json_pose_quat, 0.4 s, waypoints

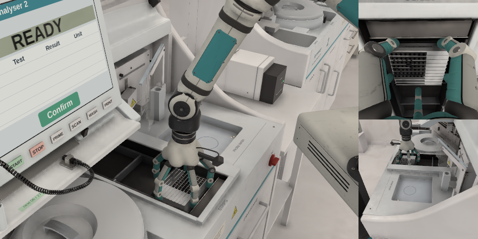R 305 427 43, 0 0 -100, 17 99 0, 132, tips 0 -74 146, 70 -22 147, 44 60 147, -43 60 147, -70 -23 147. Camera -553 695 792, 82 -24 -52, -26 -96 4
{"arm": {"position": [0.305, 0.427, 0.043], "rotation": [0.000, 0.083, 0.997, 0.000], "gripper": 0.132, "thumb": [0.000, -0.074, 0.146], "index": [0.070, -0.022, 0.147], "middle": [0.044, 0.060, 0.147], "ring": [-0.043, 0.060, 0.147], "little": [-0.070, -0.023, 0.147]}}

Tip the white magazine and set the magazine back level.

{"arm": {"position": [0.304, 0.427, 0.041], "gripper": 0.122, "thumb": [0.000, -0.069, 0.146], "index": [0.066, -0.021, 0.147], "middle": [0.041, 0.056, 0.147], "ring": [-0.040, 0.056, 0.147]}}
